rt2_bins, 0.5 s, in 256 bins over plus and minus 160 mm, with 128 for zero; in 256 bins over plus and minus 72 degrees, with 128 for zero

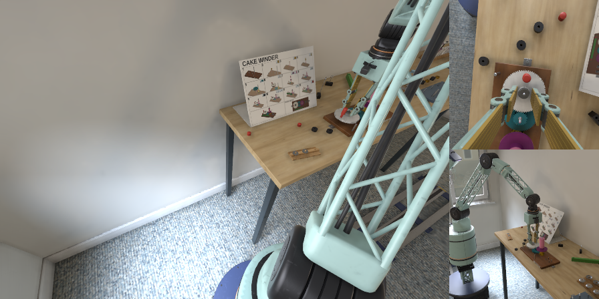R 451 -696 85, 0 0 -100, 100 -2 0, 34. Base. Camera 51 174 608, 61 -31 -73, -46 -89 0

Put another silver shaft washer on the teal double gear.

0 126 135 161 128 128 128 206 128 128 128
